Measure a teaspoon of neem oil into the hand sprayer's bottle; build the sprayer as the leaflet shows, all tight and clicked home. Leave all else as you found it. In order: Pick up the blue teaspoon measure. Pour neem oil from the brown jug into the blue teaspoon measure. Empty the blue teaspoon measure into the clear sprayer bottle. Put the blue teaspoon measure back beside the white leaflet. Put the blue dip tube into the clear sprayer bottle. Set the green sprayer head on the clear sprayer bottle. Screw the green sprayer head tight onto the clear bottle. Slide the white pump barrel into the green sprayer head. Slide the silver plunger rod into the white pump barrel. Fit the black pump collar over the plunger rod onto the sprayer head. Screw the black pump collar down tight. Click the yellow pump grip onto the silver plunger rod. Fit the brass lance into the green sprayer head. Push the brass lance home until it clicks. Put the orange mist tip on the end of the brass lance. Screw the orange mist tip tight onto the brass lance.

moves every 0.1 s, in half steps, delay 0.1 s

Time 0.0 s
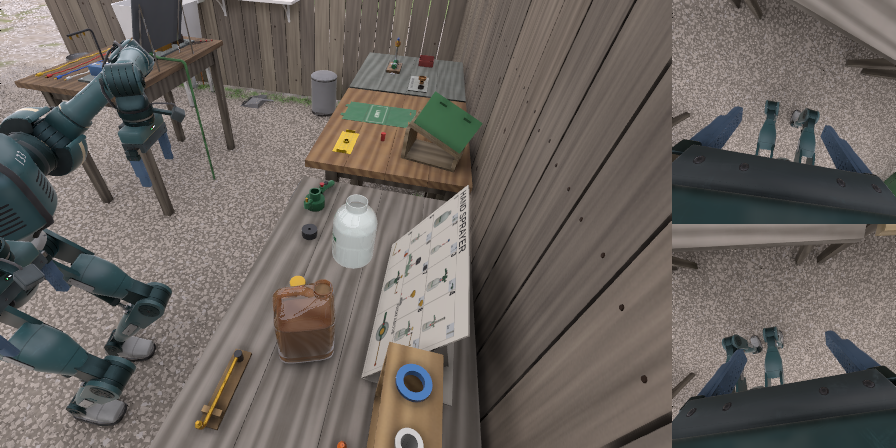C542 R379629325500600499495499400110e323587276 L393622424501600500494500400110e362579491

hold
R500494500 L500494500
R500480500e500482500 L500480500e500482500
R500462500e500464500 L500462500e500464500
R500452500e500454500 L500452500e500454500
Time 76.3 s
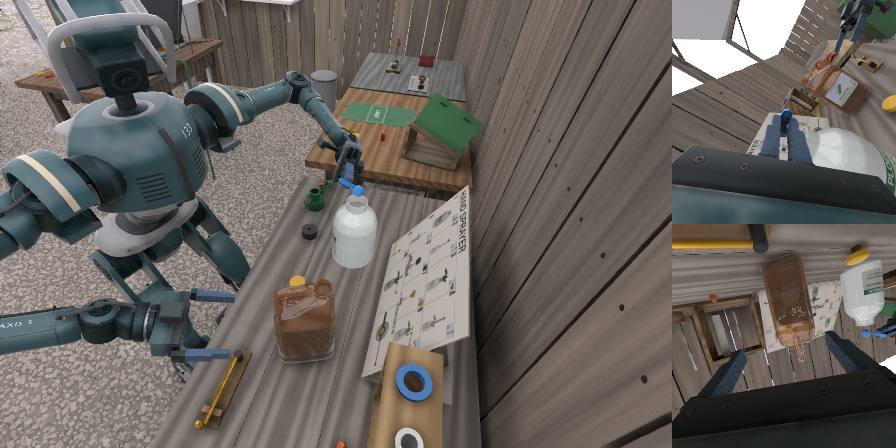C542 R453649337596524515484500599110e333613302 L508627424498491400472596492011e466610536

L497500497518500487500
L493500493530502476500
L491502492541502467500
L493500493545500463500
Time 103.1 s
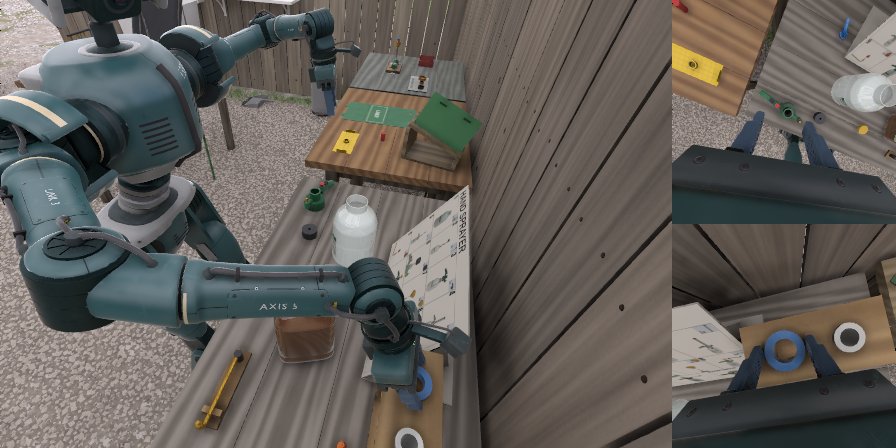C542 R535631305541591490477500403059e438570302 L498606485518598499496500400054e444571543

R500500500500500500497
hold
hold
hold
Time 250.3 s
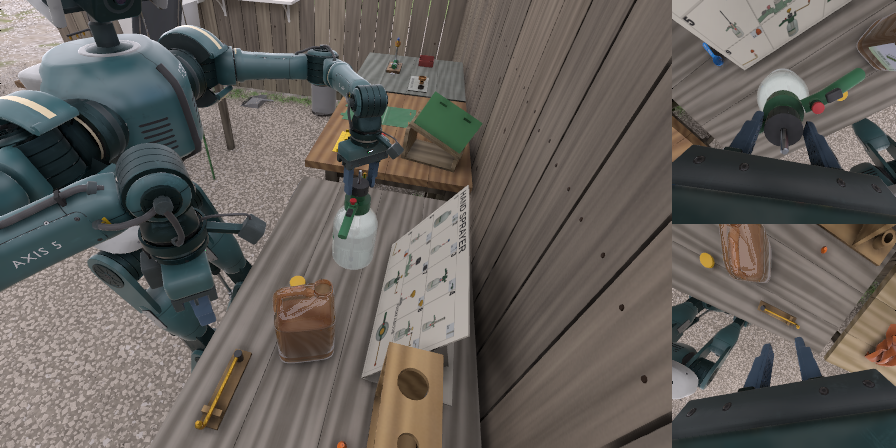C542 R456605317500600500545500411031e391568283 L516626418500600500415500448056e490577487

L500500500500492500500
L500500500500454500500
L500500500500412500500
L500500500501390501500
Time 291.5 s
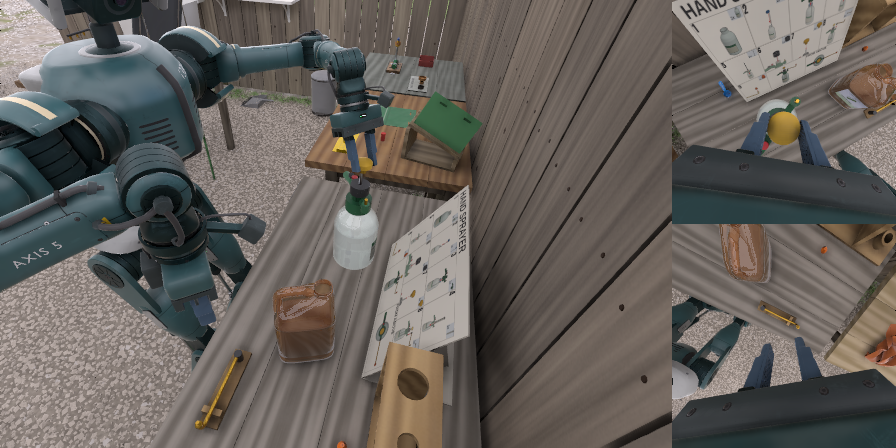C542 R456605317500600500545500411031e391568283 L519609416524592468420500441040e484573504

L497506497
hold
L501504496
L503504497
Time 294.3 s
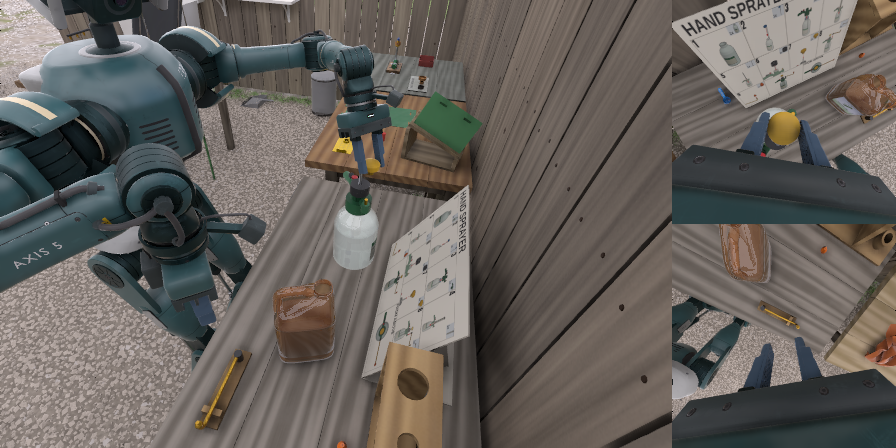C542 R456605317500600500545500411031e391568283 L522607411524591467420500441040e487572498

hold
hold
hold
hold
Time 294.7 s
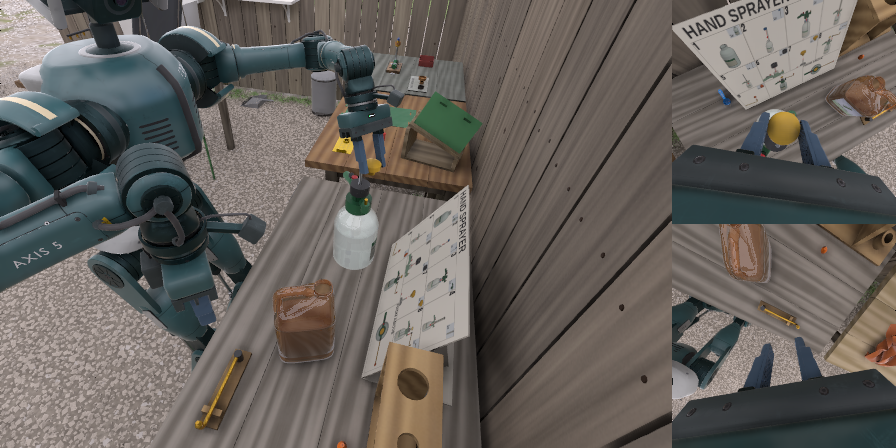C542 R456605317500600500545500411031e391568283 L523607411524591467420500441040e487572498

L495500506
L489500515
L482500522
L481502526
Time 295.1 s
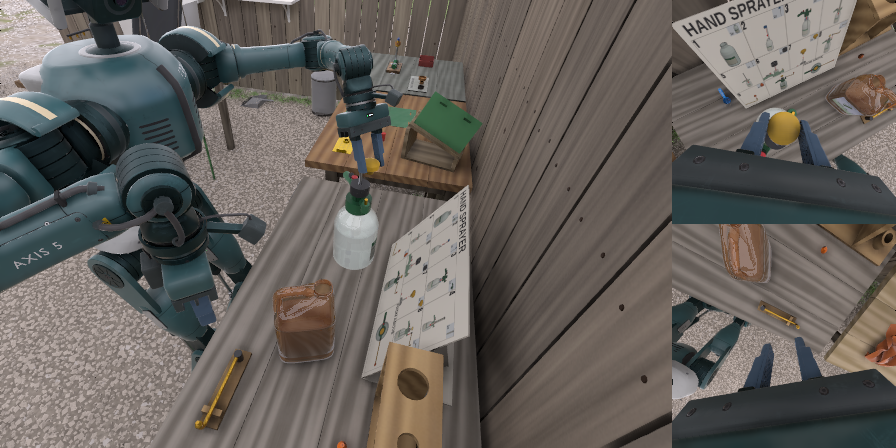C542 R456605317500600500545500411031e391568283 L522607412524591467420500441040e486572500

L484504520
L492506512
hold
L499502501
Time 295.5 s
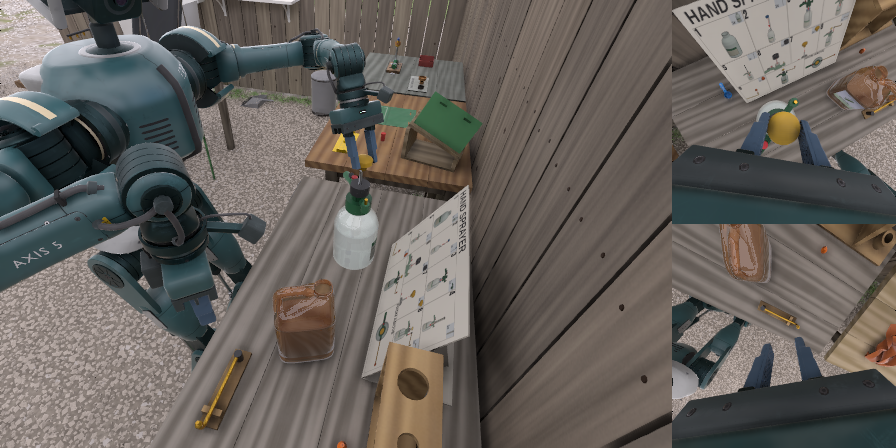C542 R456605317500600500545500411031e391568283 L518607416524591467420500441040e484573504

hold
hold
hold
hold
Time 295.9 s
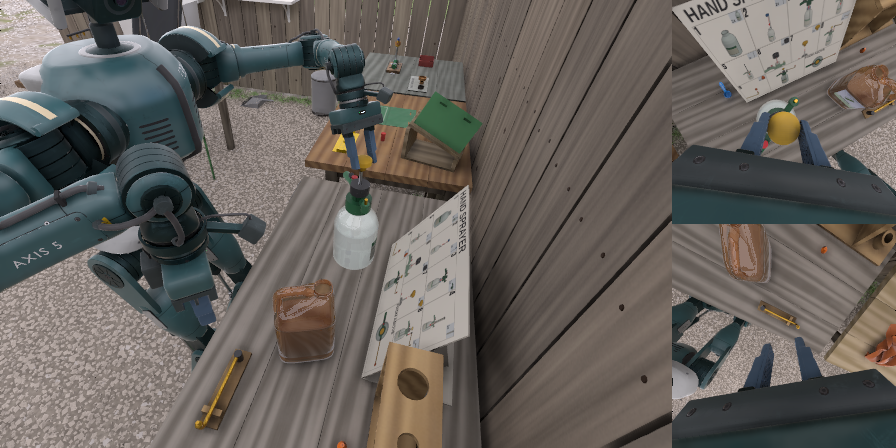C542 R456605317500600500545500411031e391568283 L518608416524591467420500441040e484573504

L500504500
L500508500
L500510500
L501512501
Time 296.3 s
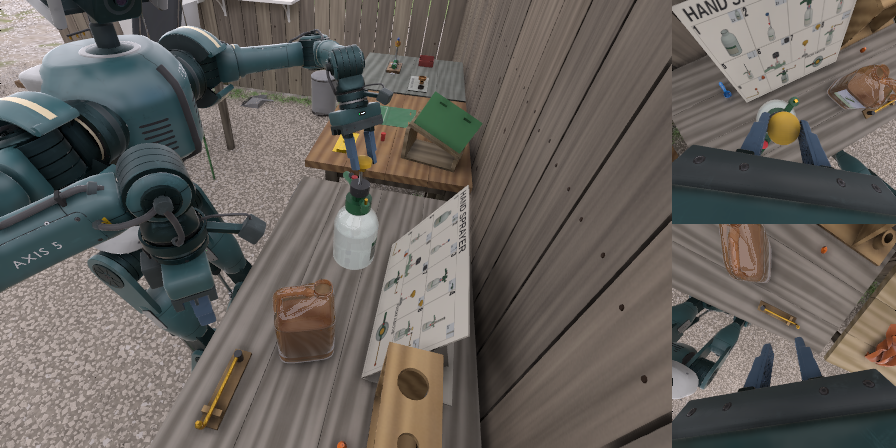C542 R456605317500600500545500411031e391568283 L518608416524591467420500441040e484573505

L501512501
L500500500
hold
hold
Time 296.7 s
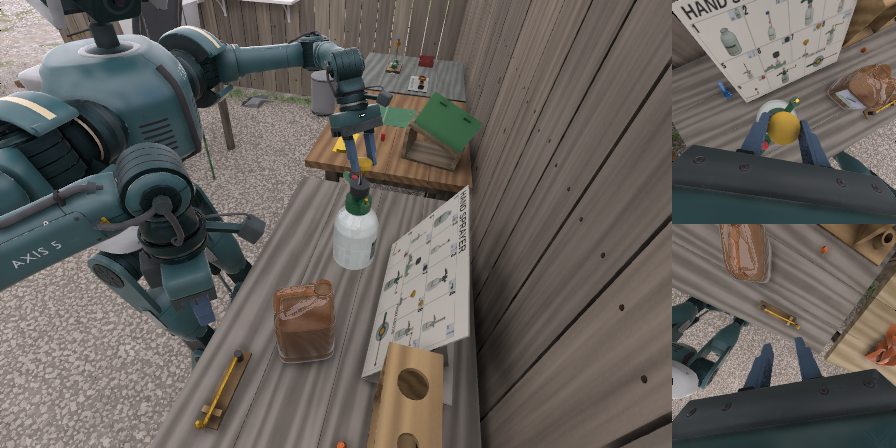C542 R456605317500600500545500411031e391568283 L518609416524591467420500441040e484574505

hold
hold
hold
hold
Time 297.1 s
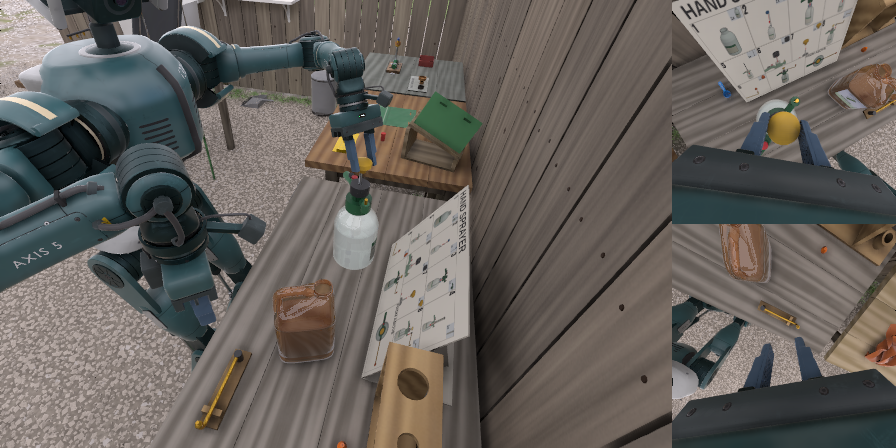C542 R456605317500600500545500411031e391568283 L518609416524591467420500441040e484573505

hold
hold
L501502501
L501504501
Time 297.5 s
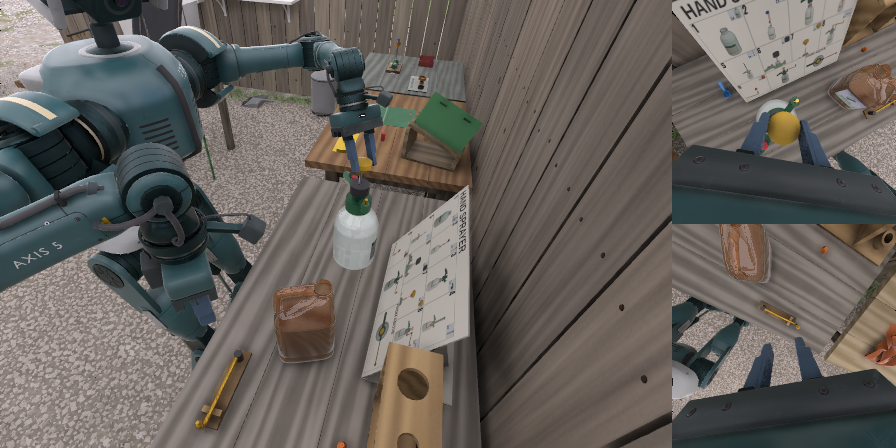C542 R456605317500600500545500411031e391568283 L518609416524591467420500441040e484573505

L500504500501498501500
L497506500
L499506499
L499504499
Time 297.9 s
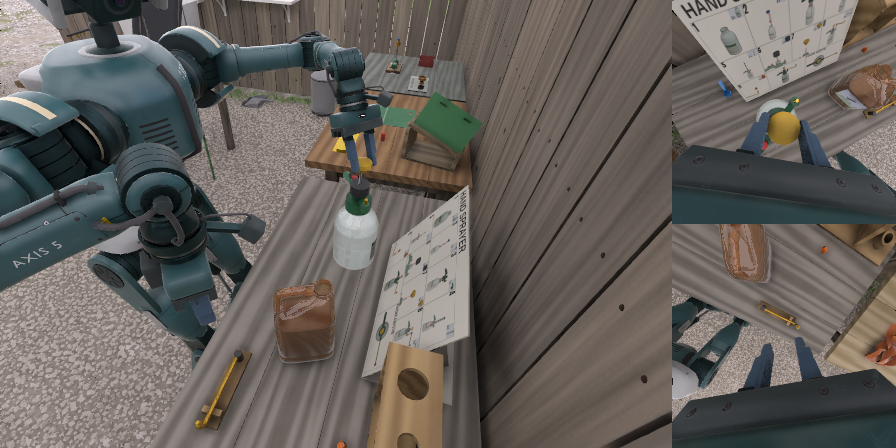C542 R456605317500600500545500411031e391568283 L518609416524591467420500440040e484573504

L501504496
hold
L504504498
L506504500
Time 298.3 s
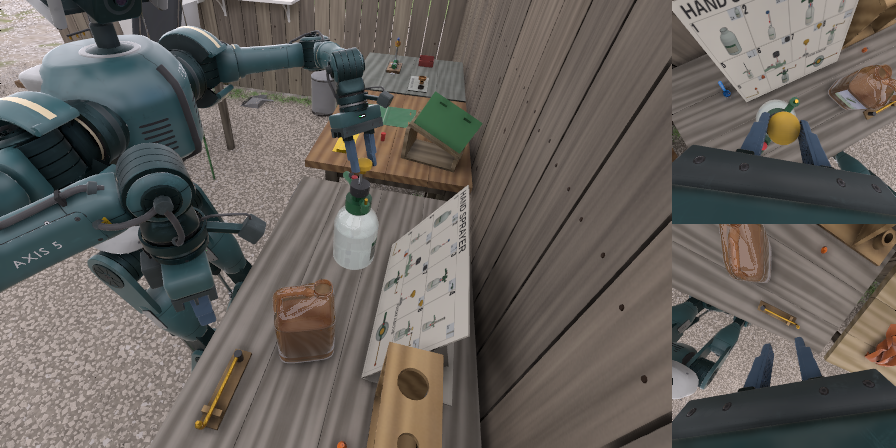C542 R456605317500600500545500411031e391568283 L518609416524591468420500440040e485573504

L504504504
hold
L499504504
L496506504
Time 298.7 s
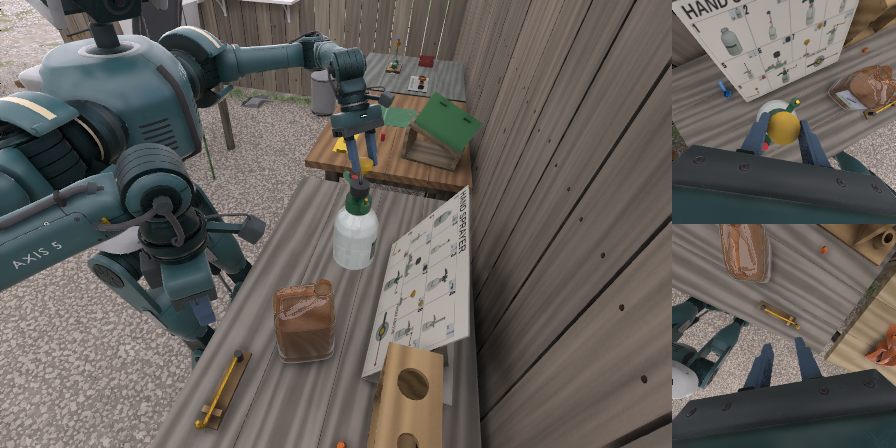C542 R456605317500600500545500411031e391568283 L519609416524591467420500440040e485573504

L494506503
L496506499
L500506497
L503506497
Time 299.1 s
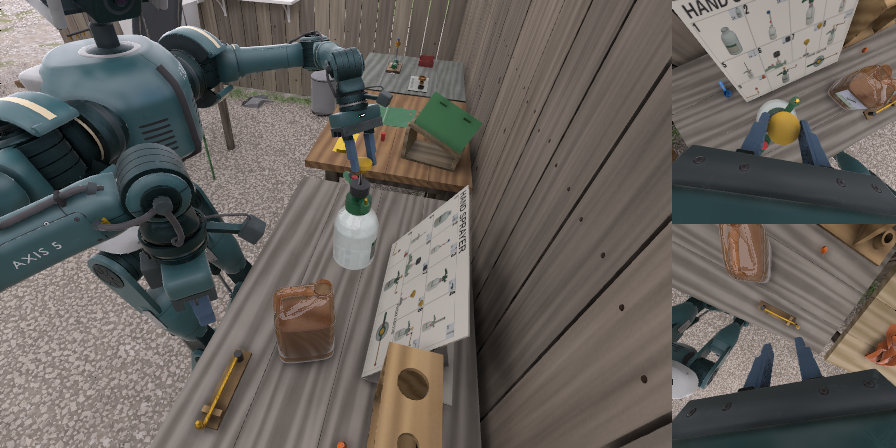C542 R456605317500600500545500411031e391568283 L518609416525591467420500440040e484574505

hold
hold
hold
hold
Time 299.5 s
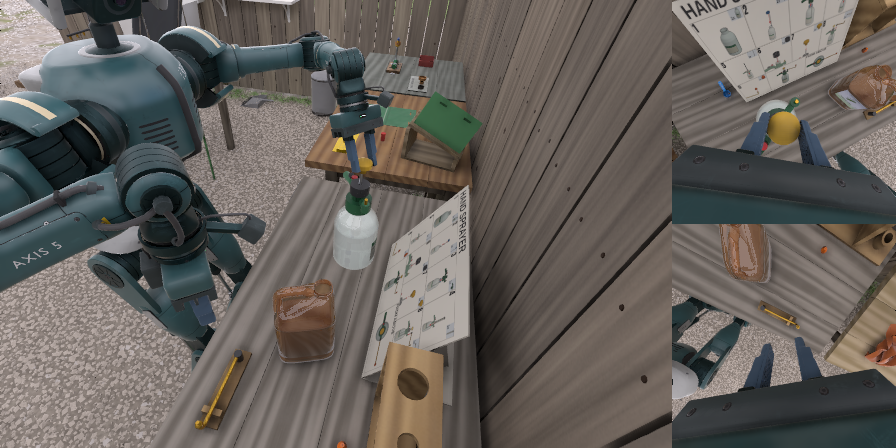C542 R456605317500600500545500411031e391568283 L518609416524591467420500440040e485573504

L500500500
L501498499
L507492493
L511488488
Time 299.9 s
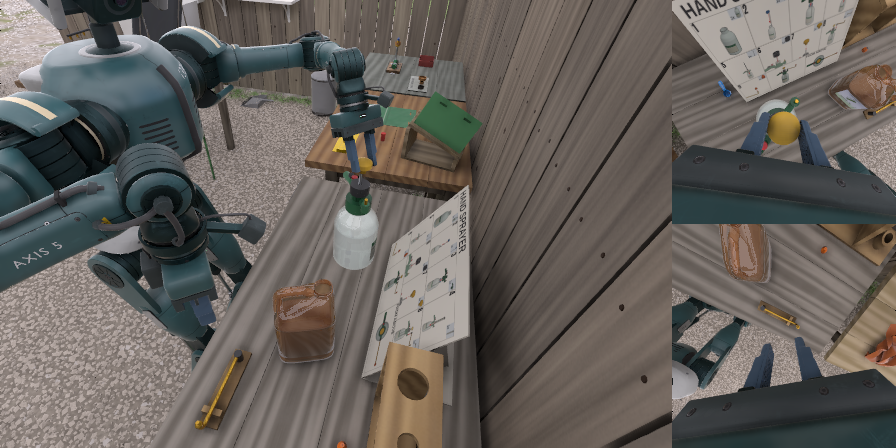C542 R456605317500600500545500411031e391568283 L519609416524592468420500440040e485573504

L515488481501502499500
L515490478
L513494480
L509498487499500499500
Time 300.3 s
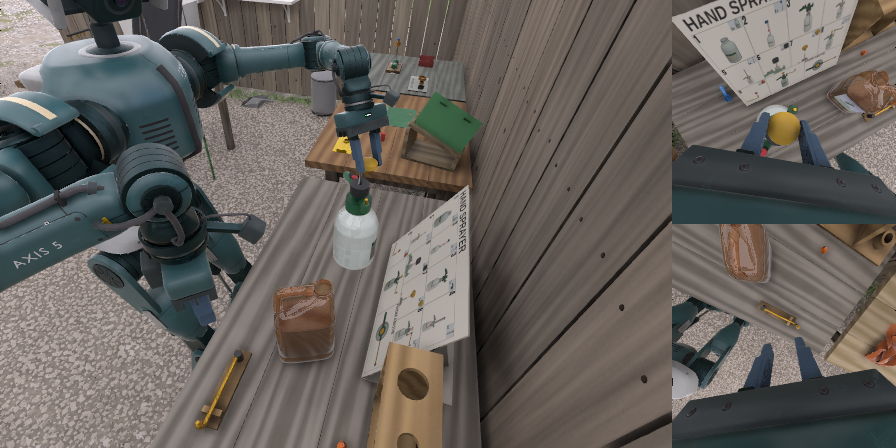C542 R456605317500600500545500411031e391568283 L521607412524592468419501441040e486572500

L505500494
hold
hold
hold
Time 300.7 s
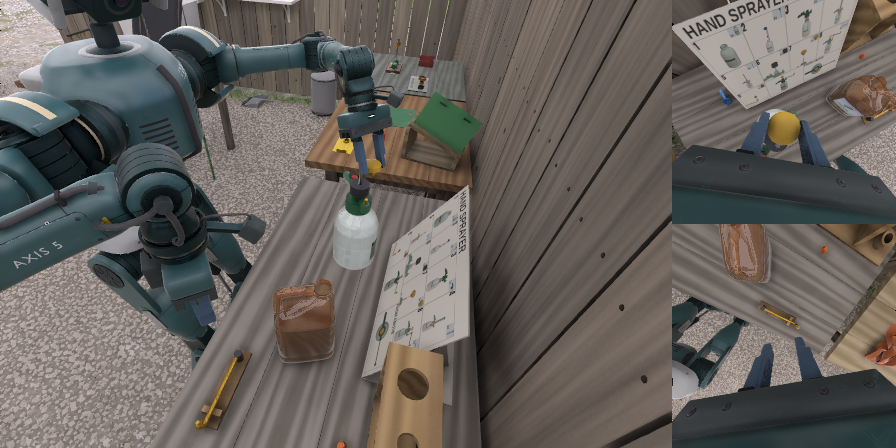C542 R456605317500600500545500411031e391568283 L523607411525591468419501441040e487572498

L500500500
hold
hold
L496500507
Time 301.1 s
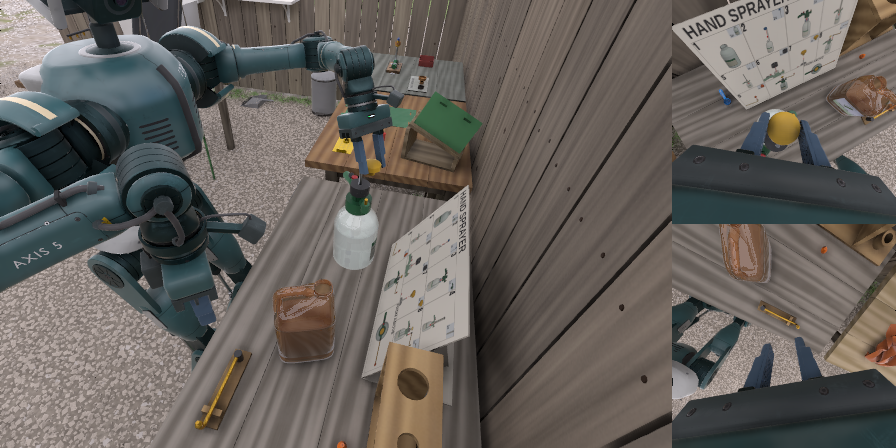C542 R456605317500600500545500411031e391568283 L523607411525591468419501441040e487572498

L489498515
L484500523499500501500
L481502526
L485506522
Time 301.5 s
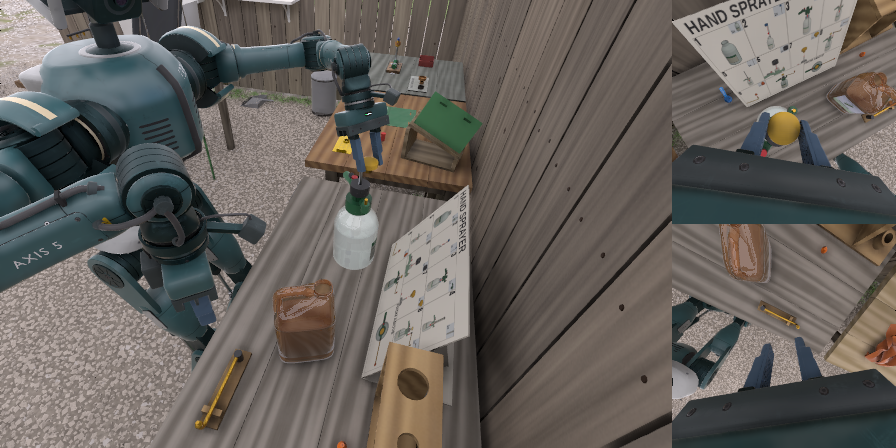C542 R456605317500600500545500411031e391568283 L521607413524591467419500441040e486572501

L492506512
L496504504
hold
hold
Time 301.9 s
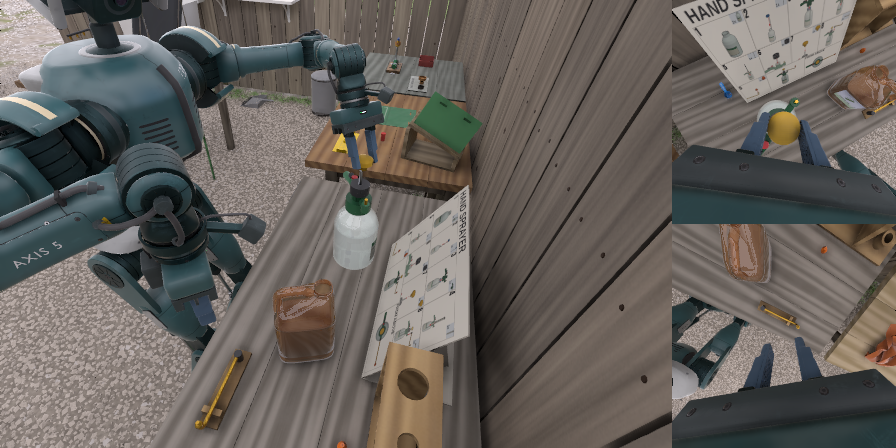C542 R456605317500600500545500411031e391568283 L519608416524591467419500441040e484573504

hold
hold
L500502500
L500506500
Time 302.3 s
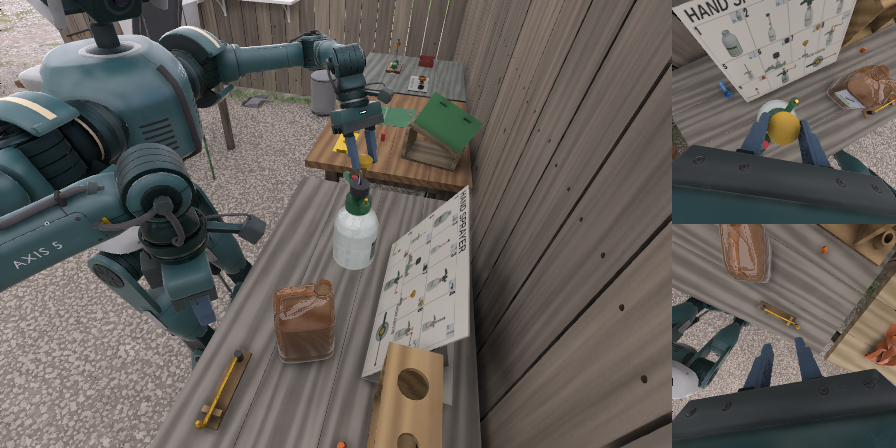C542 R456605317500600500545500411031e391568283 L519608416524591467419500441040e484573504

L500510500
L500512500
L500512500
L500510500
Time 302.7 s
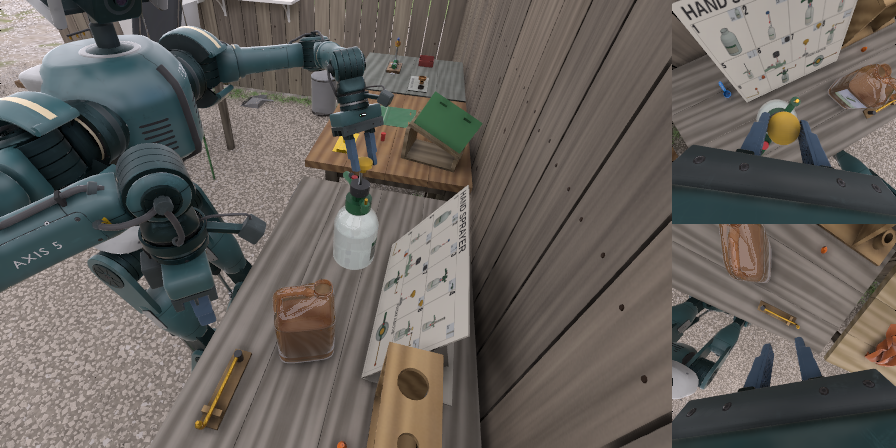C542 R456605317500600500545500411031e391568283 L519609416524591467419500441040e484574504

L500500500
hold
hold
hold
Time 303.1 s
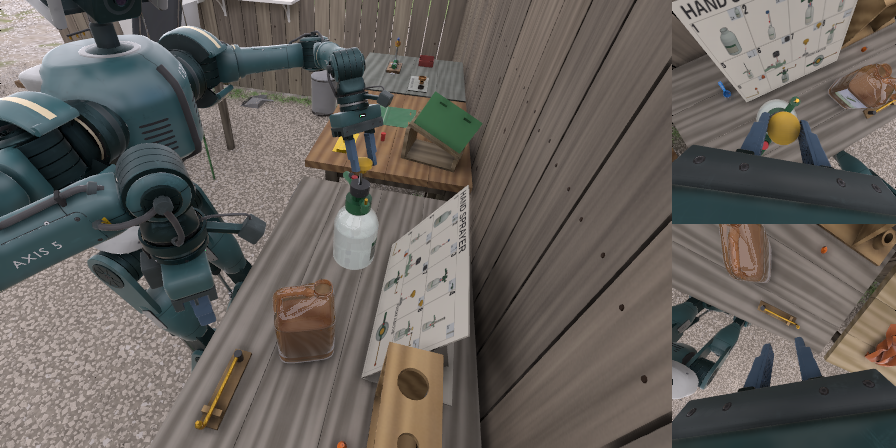C542 R456605317500600500545500411031e391568283 L519609416524591467419500441040e484574504

hold
hold
hold
hold
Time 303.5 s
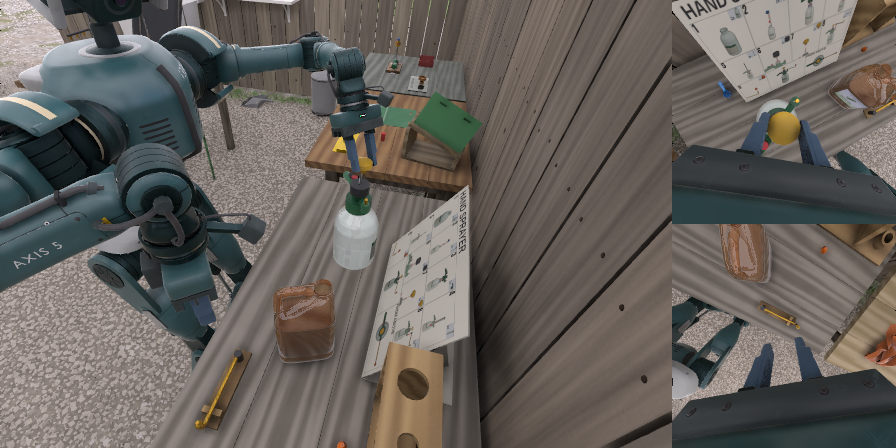C542 R456605317500600500545500411031e391568283 L518609416524591467419500441040e484574504

L501502501
hold
L501504501
L499504499
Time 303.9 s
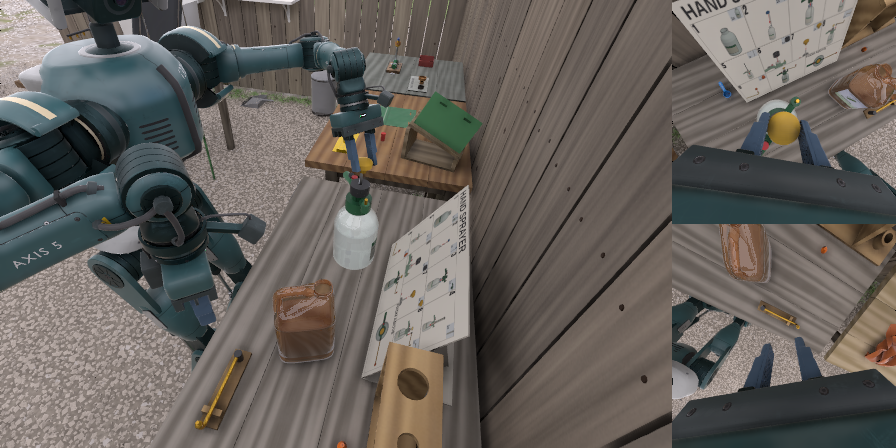C542 R456605317500600500545500411031e391568283 L519609416524591467419500441040e484574505

hold
L497506497
L500504497
L501504496
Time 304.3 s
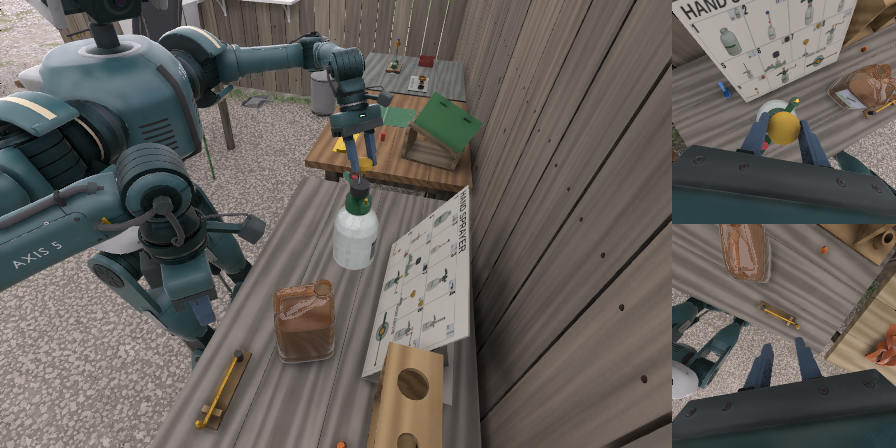C542 R456605317500600500545500411031e391568283 L518609416524591467419500441040e484574505

L506504497
L506504500
L504504504
L503504506
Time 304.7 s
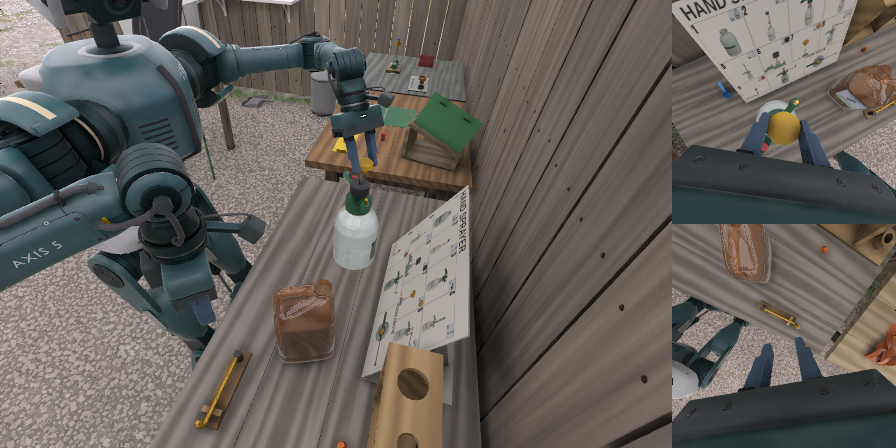C542 R456605317500600500545500411031e391568283 L519609416524591467419500441040e485574504

L500504506
L497504503
L496506502
L496506499
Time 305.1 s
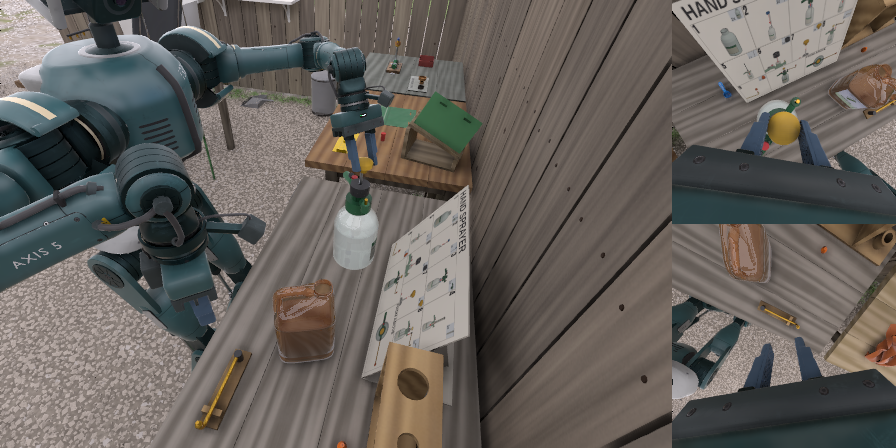C542 R456605317500600500545500411031e391568283 L519609417524591467419500441040e484574505

L499506499
L503506497
hold
hold
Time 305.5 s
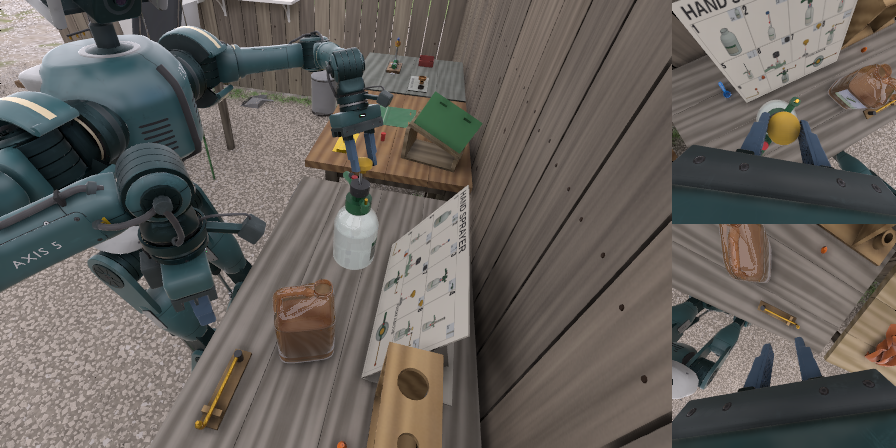C542 R456605317500600500545500411031e391568283 L519609416524591467419500441040e484574504

hold
hold
L500500500
L501498499
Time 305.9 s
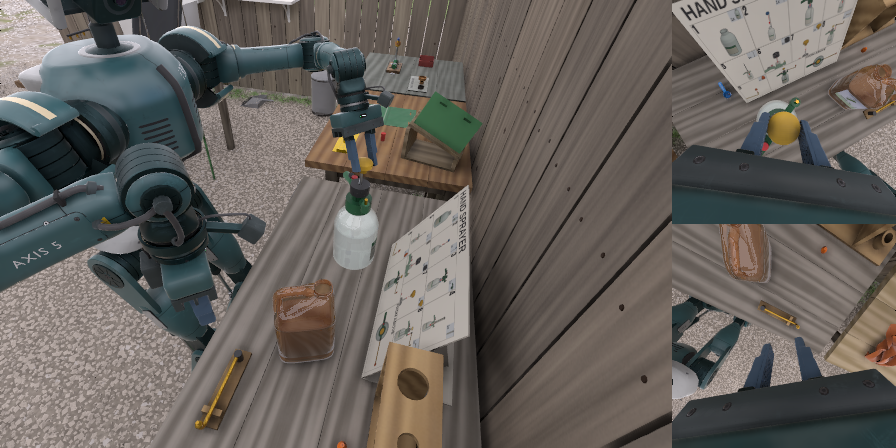C542 R456605317500600500545500411031e391568283 L519609416524591467419500441040e484574504

L505492491
L509488487
L512488481
L515490478
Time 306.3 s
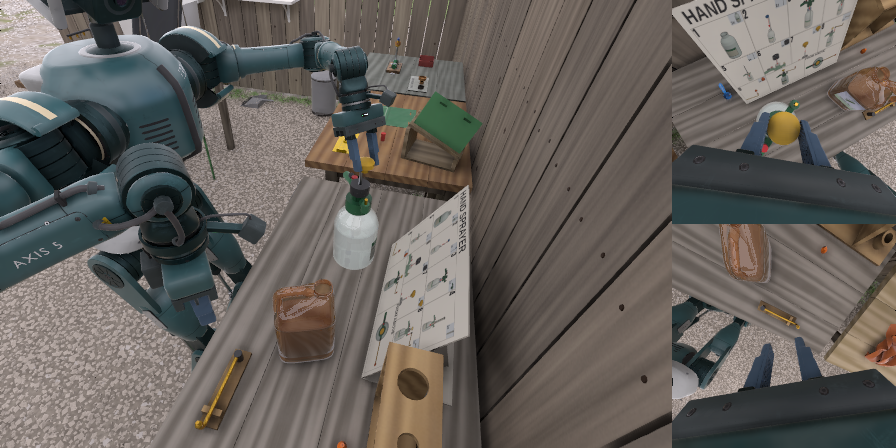C542 R456605317500600500545500411031e391568283 L520608415524591467419500441040e485573503

L515494481500498500500
L511498485
hold
hold
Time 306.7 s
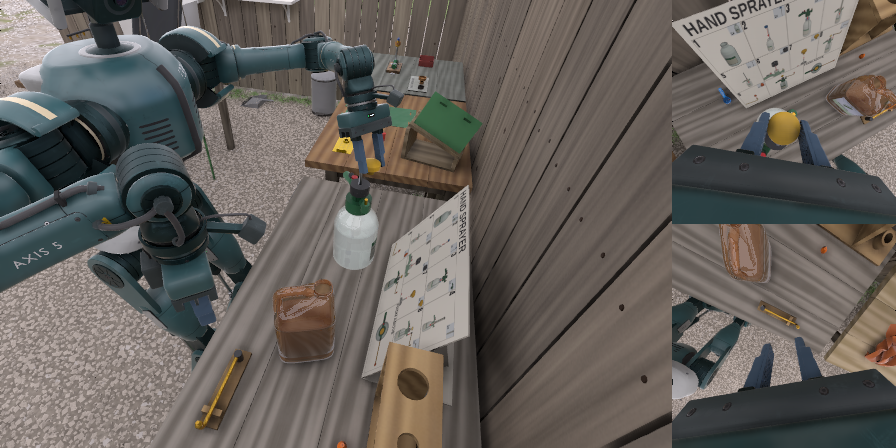C542 R456605317500600500545500411031e391568283 L523607411524591468420500440040e487572498

hold
hold
hold
hold
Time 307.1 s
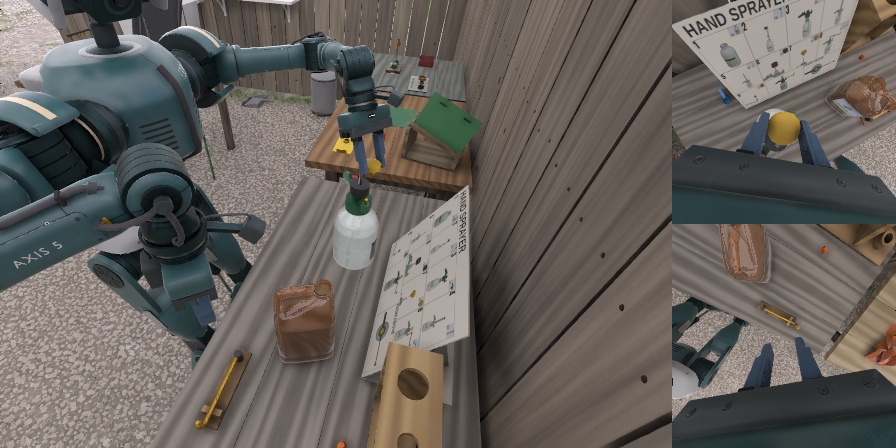C542 R456605317500600500545500411031e391568283 L523607411524591467420500440040e487572498

hold
hold
hold
hold
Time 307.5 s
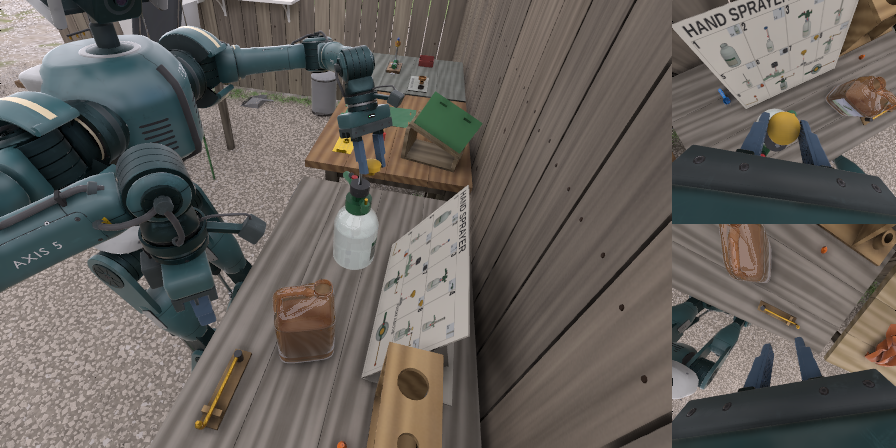C542 R456605317500600500545500411031e391568283 L523607411524591467420500440040e487572498

hold
hold
hold
hold
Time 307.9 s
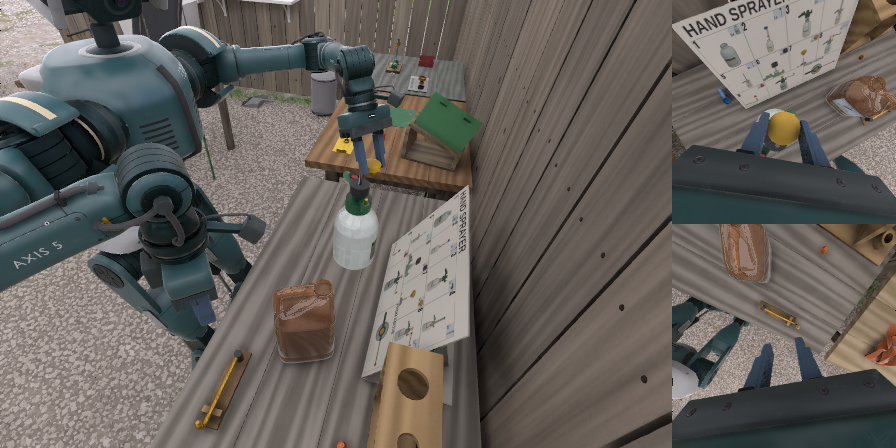C542 R456605317500600500545500411031e391568283 L523607411524591467420500440040e487572498

hold
hold
hold
hold
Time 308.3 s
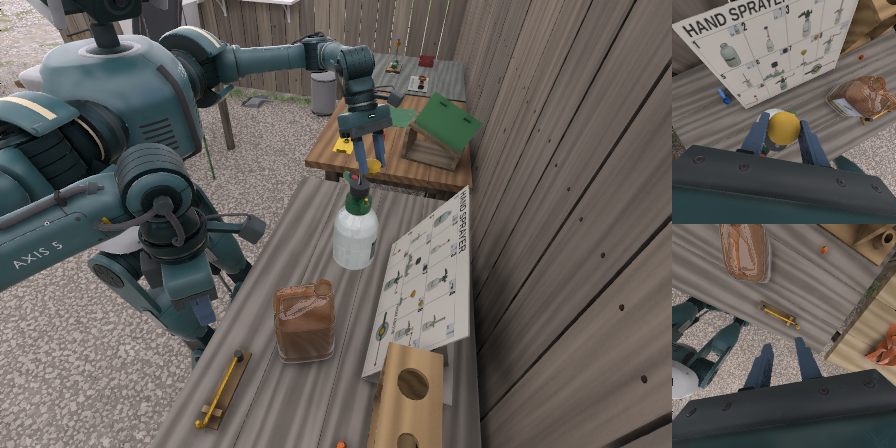C542 R456605317500600500545500411031e391568283 L523607411524591467420500440040e487572498

hold
hold
hold
hold
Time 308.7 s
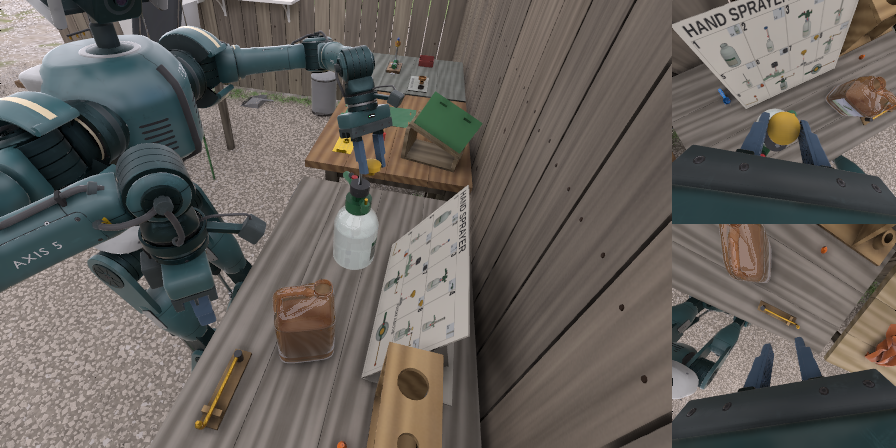C542 R456605317500600500545500411031e391568283 L523607411524591467420500440040e487572498

hold
hold
hold
hold
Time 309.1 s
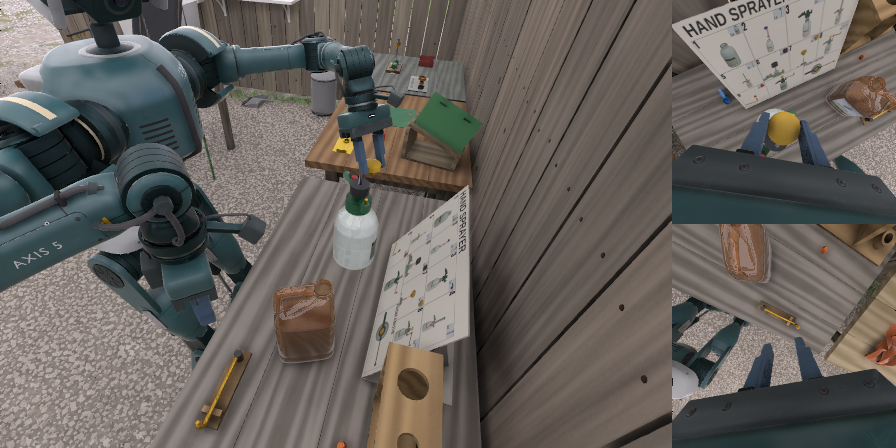C542 R456605317500600500545500411031e391568283 L523607411524591467420500440040e487572498

hold
hold
hold
hold
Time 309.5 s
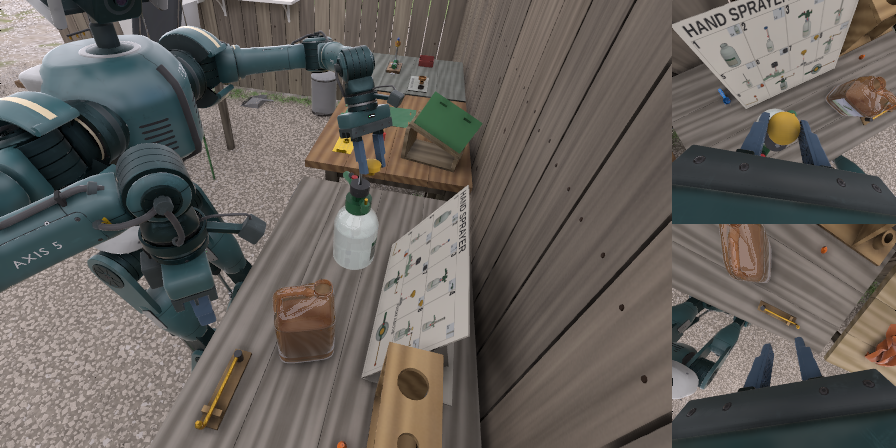C542 R456605317500600500545500411031e391568283 L523607411524591467420500440040e487572498

hold
hold
hold
hold
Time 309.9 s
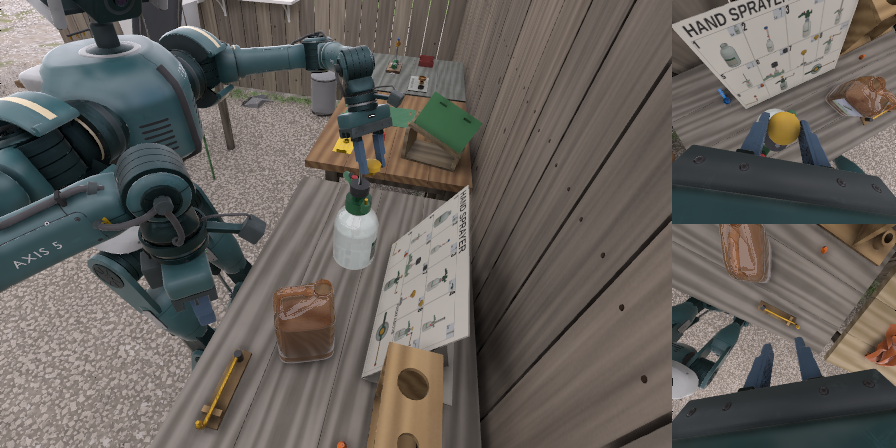C542 R456605317500600500545500411031e391568283 L523607411524591467420500440040e487572498

hold
hold
hold
hold
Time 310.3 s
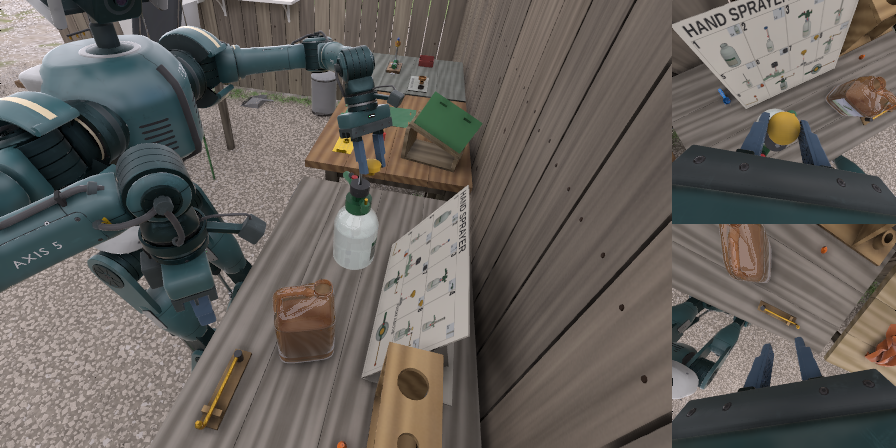C542 R456605317500600500545500411031e391568283 L523607411524591467420500440040e487572498

hold
hold
hold
hold
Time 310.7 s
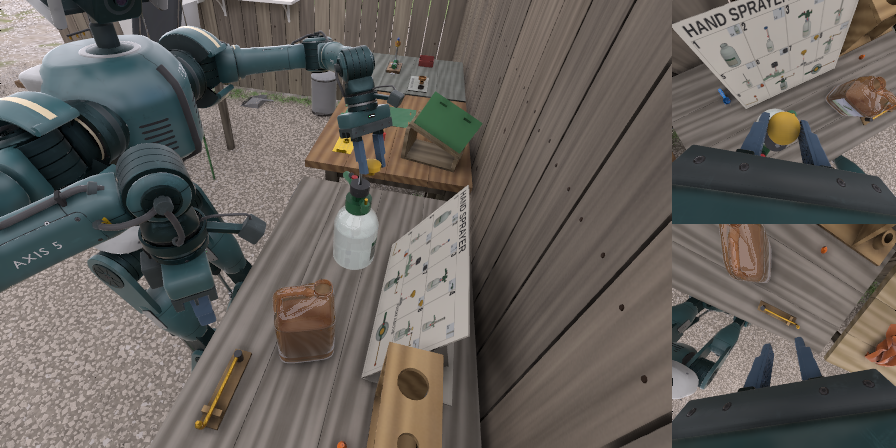C542 R456605317500600500545500411031e391568283 L523607411524591467420500440040e487572498

hold
hold
hold
hold
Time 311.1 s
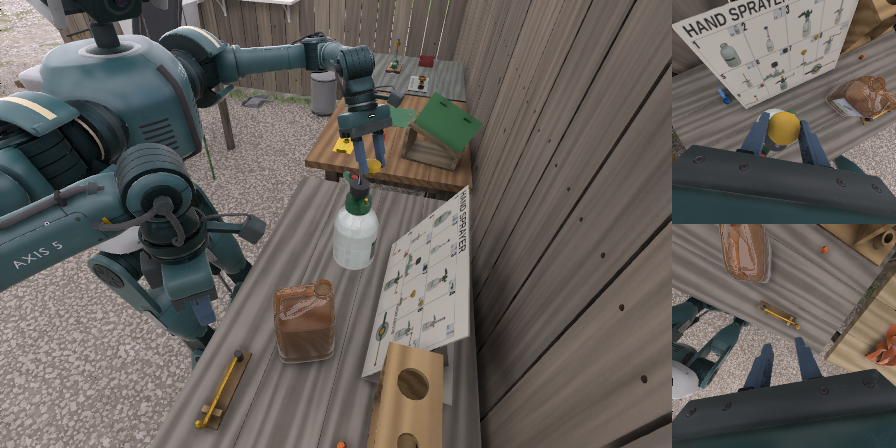C542 R456605317500600500545500411031e391568283 L523607411524591467420500440040e487572498

L497500503
L495500509
L488502516
L484502520
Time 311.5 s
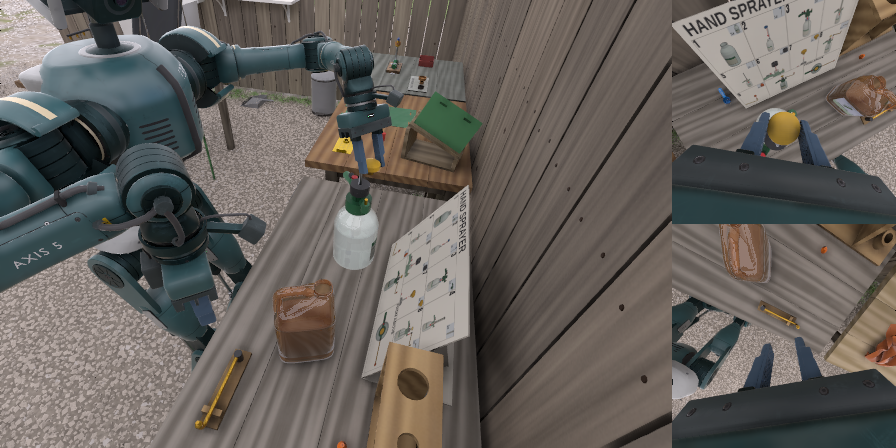C542 R456605317500600500545500411031e391568283 L522607412524591467420500440040e487573499

L484504523500502500500
L485504522
L489506515
L493504507
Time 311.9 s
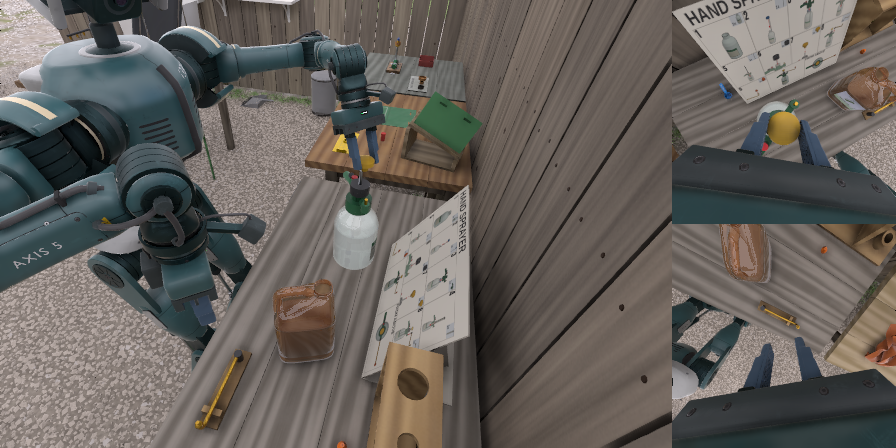C542 R456605317500600500545500411031e391568283 L519608416524591467420500441040e485573504

hold
hold
hold
hold
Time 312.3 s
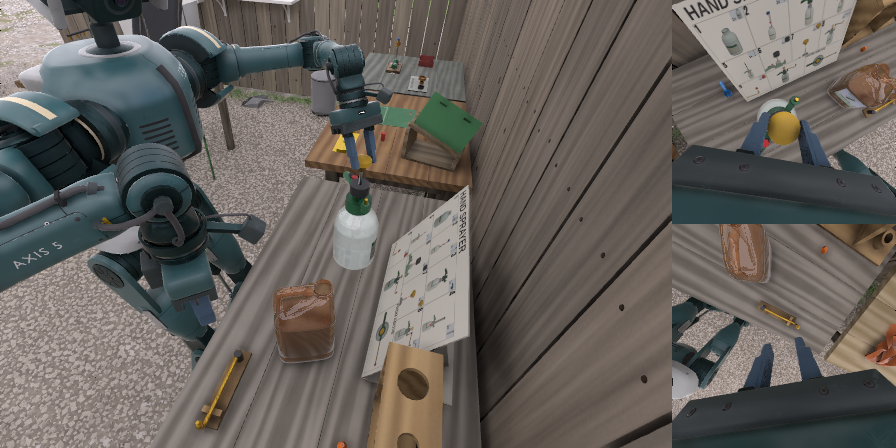C542 R456605317500600500545500411031e391568283 L518608417524591467419500441040e484574505

hold
hold
hold
hold
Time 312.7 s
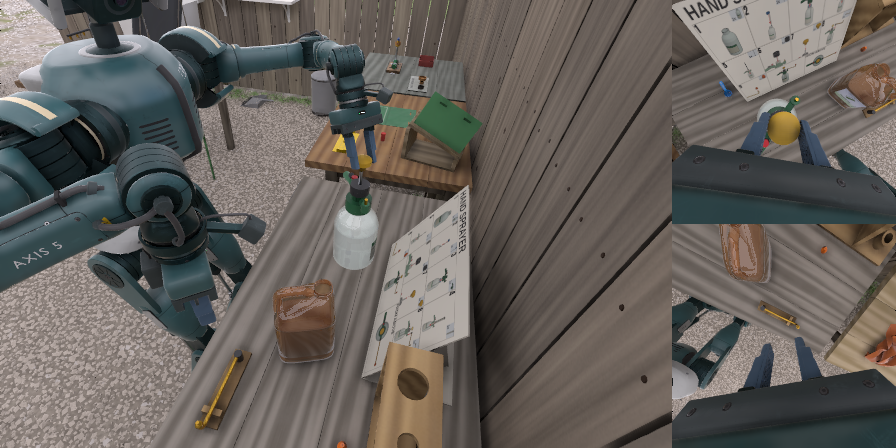C542 R456605317500600500545500411031e391568283 L518608417524591467419500441040e484573505

hold
hold
hold
hold
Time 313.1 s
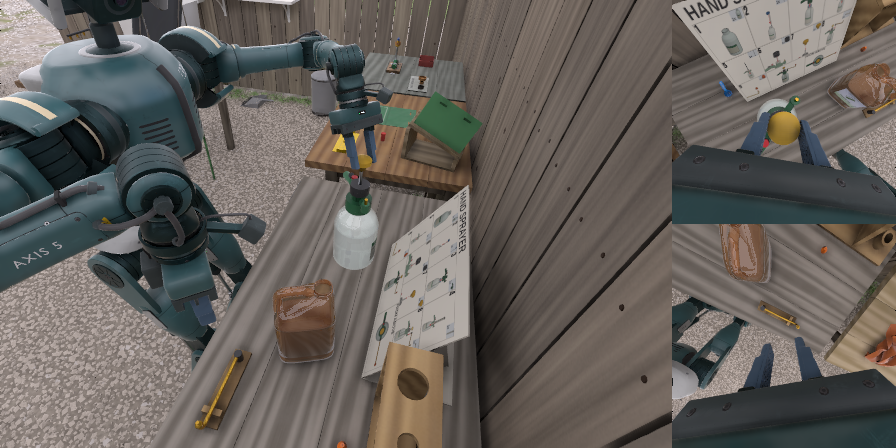C542 R456605317500600500545500411031e391568283 L518608417524591467419500441040e484573505

hold
L500502500
L500506500
L500510500
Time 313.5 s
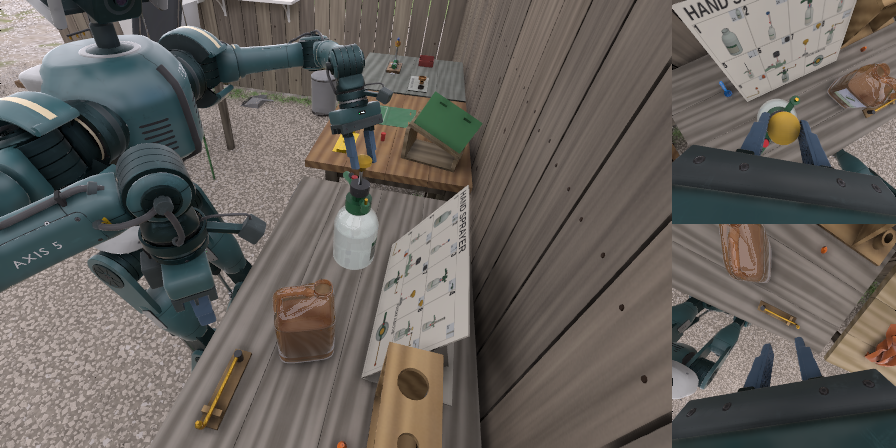C542 R456605317500600500545500411031e391568283 L518608417524591467419500441040e484574505

L500510500
L500510500
L500512500
L500500500
